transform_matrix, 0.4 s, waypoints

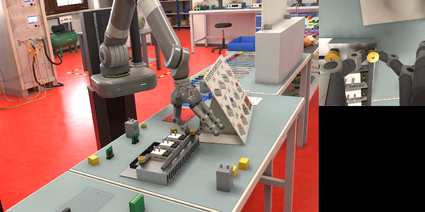R 592 113 78, 13 10 -99, 77 62 16, 20, tips 0 -22 175, 30 104 173, 0 22 178, -30 105 172. Base. Camera 1642 -448 606, -87 36 -34, 41 91 -8
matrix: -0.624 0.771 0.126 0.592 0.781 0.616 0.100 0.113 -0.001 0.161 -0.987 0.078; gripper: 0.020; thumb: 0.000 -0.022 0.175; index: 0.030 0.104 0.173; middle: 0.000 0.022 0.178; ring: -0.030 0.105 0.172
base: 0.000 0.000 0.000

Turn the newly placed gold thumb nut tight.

matrix: -0.098 0.982 0.160 0.592 0.995 0.098 0.008 0.114 -0.008 0.160 -0.987 0.079; gripper: 0.006; thumb: 0.000 -0.020 0.174; index: 0.030 0.105 0.172; middle: 0.000 0.018 0.177; ring: -0.030 0.103 0.173
